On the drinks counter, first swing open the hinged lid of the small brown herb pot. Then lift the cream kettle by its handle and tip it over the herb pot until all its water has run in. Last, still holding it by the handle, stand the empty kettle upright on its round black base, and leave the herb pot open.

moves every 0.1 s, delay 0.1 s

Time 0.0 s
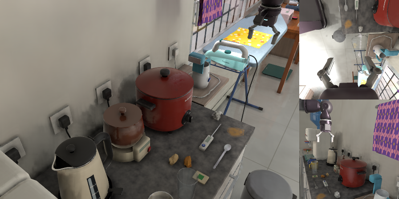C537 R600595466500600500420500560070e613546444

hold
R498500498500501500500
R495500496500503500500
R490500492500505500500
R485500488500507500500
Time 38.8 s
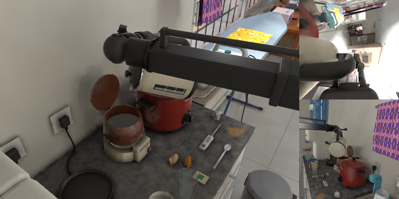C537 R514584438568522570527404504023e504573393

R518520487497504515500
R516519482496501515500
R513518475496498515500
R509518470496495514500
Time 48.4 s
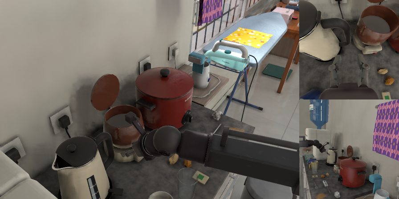C537 R485650388445568549564496577040e535617356

hold
hold
hold
hold
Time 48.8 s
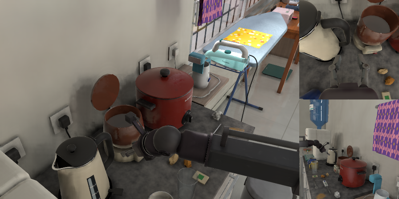C537 R485650388445568549564496577040e535617356

hold
hold
hold
hold
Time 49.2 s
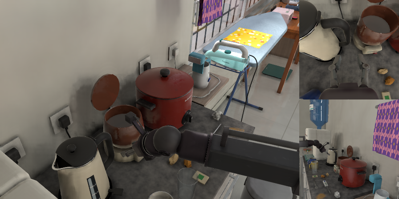C537 R485650388445568549564496577040e535617356

done
